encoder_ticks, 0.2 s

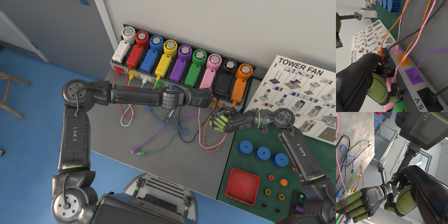R joints 82 51 -84 91 -17 66 12, 469 -69 209, 37 90 -23, -93 38 -1, 9, tips 18 29 106, 18 65 107, 6 43 74, -10 40 66, -21 39 59. L joints 92 29 -102 100 51 -31 -16, 571 -17 101, 74 -2 -67, 7 100 4, 16, tips 18 -25 107, 17 -68 108, 6 -43 70, -10 -40 61, -22 -39 56. Torso joints 343. Base. Camera 176 1 951, 30 10 -95, 35 -94 1
2984,2626,1092,3085,1856,2796,2187,9,18,29,106,18,65,107,6,43,74,-10,40,66,-21,39,59,3094,2378,887,3184,2633,1700,1865,16,18,-25,107,17,-68,108,6,-43,70,-10,-40,61,-22,-39,56,343,0,0,2048

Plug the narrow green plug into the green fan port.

3051,2632,1033,3186,1773,2783,2323,8,17,30,106,18,63,107,7,43,74,-10,40,66,-21,39,60,3106,2414,909,3270,2613,1652,1903,14,17,-26,106,17,-68,108,6,-44,73,-10,-40,64,-21,-39,59,343,0,0,2048
